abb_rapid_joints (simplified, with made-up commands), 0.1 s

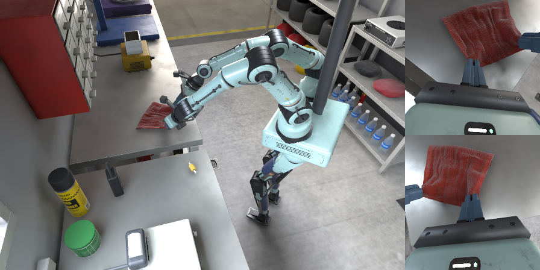R joints -64 68 -40 69 35 26 160, 476 286 40, 46 39 -80, 65 -76 0, 3. L joints 45 16 11 107 35 22 95, 423 418 38, 58 -13 -80, -22 -98 0, 3. Torso joints 332. Camera -149 1052 844, 37 -59 -72, -85 -53 0
T_ROB_R: MoveAbsJ [-64.4,68.3,-39.8,69.3,35.0,25.9,159.9], v10, fine, tool0;
T_ROB_R: g_MoveTo 3.3;
T_ROB_L: MoveAbsJ [45.3,15.7,11.0,107.4,34.8,22.1,95.4], v10, fine, tool0;
T_ROB_L: g_MoveTo 2.7;
Set_torso [331.9];

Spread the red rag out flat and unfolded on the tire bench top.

T_ROB_R: MoveAbsJ [-67.8,65.9,-39.7,78.5,38.3,21.6,156.3], v400, fine, tool0;
T_ROB_R: g_MoveTo 3.6;
T_ROB_L: MoveAbsJ [48.8,13.9,13.2,113.4,38.5,20.2,89.6], v300, fine, tool0;
T_ROB_L: g_MoveTo 0.0;
